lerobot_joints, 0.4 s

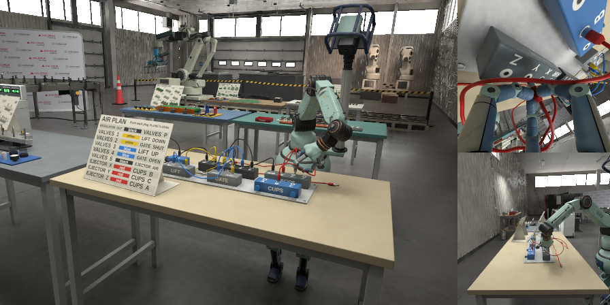R joints -26 39 76 -39 84 123, 501 92 87, -7 -66 -75, 16 -74 65, 9, tips 0 -9 130, 13 6 133, -13 4 133. Torso joints 218. Base. Camera 1881 385 510, -88 -40 -25, -42 91 3
{"j1.pos": -25.8, "j2.pos": 38.6, "j3.pos": 76.2, "j4.pos": -39.0, "j5.pos": 84.0, "j6.pos": 122.7, "grip.pos": 6, "thumb_x.pos": 0.0, "thumb_y.pos": -9.0, "thumb_z.pos": 129.5, "index_x.pos": 12.6, "index_y.pos": 6.4, "index_z.pos": 133.0, "middle_x.pos": -13.2, "middle_y.pos": 3.7, "middle_z.pos": 133.3, "t1.pos": 218.2, "forward.pos": 0.0, "left.pos": 0.0, "turn_left.pos": 0.0}

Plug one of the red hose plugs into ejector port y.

{"j1.pos": -25.7, "j2.pos": 36.3, "j3.pos": 81.1, "j4.pos": -41.2, "j5.pos": 79.2, "j6.pos": 123.6, "grip.pos": 0, "thumb_x.pos": 0.0, "thumb_y.pos": -8.8, "thumb_z.pos": 129.1, "index_x.pos": 4.1, "index_y.pos": 2.1, "index_z.pos": 127.4, "middle_x.pos": -3.9, "middle_y.pos": 2.1, "middle_z.pos": 127.6, "t1.pos": 218.3, "forward.pos": 0.0, "left.pos": -0.2, "turn_left.pos": 0.0}
